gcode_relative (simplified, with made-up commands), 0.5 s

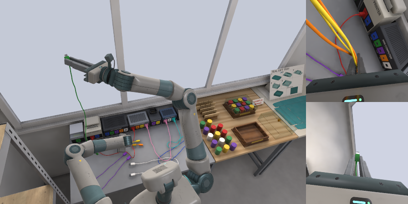R 607 174 870, 78 63 8, 63 -75 -23, 17. L 665 28 34, 54 15 -83, 80 -42 44, 4. Base. Camera -183 212 1348, 61 -35 -71, -47 -88 3

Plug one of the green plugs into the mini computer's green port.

T1 G91 G1 X0.0 Y0.0 Z0.0 A0.0 B0.0 C0.0 S0.0
T2 G91 G1 X1.0 Y0.1 Z-0.2 A0.0 B0.0 C0.0 S29.9
